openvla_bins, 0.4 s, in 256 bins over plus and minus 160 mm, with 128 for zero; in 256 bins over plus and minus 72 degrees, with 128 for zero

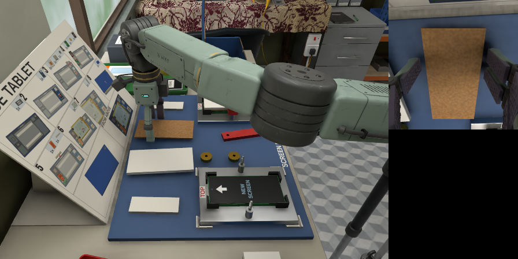R -109 -11 762, 1 77 64, 5 -64 77, 85. Camera 1333, -1 -77 -64

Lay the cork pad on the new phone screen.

128 128 128 128 128 128 144
